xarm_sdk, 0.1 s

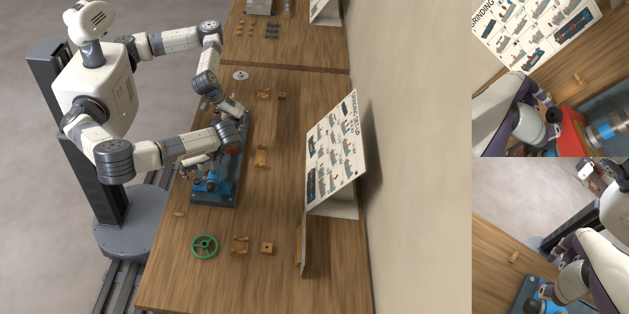R 447 -280 182, 0 0 -100, -100 1 0, 22, tips 15 21 124, 15 72 125, 6 44 74, -10 40 66, -21 39 60. L 534 -1 154, 0 0 -100, -100 0 0, 12, tips 14 -27 124, 15 -64 125, 6 -44 69, -10 -42 62, -21 -41 56. Base. Camera 691 -1043 1145, -10 67 -74, 99 14 0
right.set_servo_cartesian([446.5, -279.7, 182.4, 179.8, -0.1, -90.5])
right.set_gripper_position(195)
right.move_thumb(14.5, 21.0, 124.2)
right.move_index(15.5, 72.3, 125.5)
right.move_middle(6.1, 43.7, 74.3)
right.move_ring(-9.6, 40.0, 65.8)
right.move_little(-21.4, 39.2, 59.9)
left.set_servo_cartesian([534.2, -0.5, 154.4, 180.0, -0.1, -89.9])
left.set_gripper_position(110)
left.move_thumb(13.6, -26.9, 124.0)
left.move_index(15.0, -64.4, 125.4)
left.move_middle(6.5, -44.3, 68.9)
left.move_ring(-9.7, -42.2, 61.9)
left.move_little(-21.2, -40.7, 56.0)
base.move(0.0, 0.0, 0.0)

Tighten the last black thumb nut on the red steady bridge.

right.set_servo_cartesian([446.5, -279.6, 182.4, 179.8, -0.1, -90.5])
right.set_gripper_position(191)
right.move_thumb(14.4, 20.7, 124.3)
right.move_index(15.3, 71.9, 125.5)
right.move_middle(6.1, 43.9, 74.5)
right.move_ring(-9.7, 40.2, 65.3)
right.move_little(-20.7, 39.0, 59.3)
left.set_servo_cartesian([534.1, -0.4, 154.2, 179.9, -0.1, -89.9])
left.set_gripper_position(0)
left.move_thumb(11.6, -44.9, 119.0)
left.move_index(19.0, -46.4, 119.4)
left.move_middle(6.3, -44.4, 68.2)
left.move_ring(-9.7, -42.2, 62.0)
left.move_little(-21.5, -40.7, 55.6)
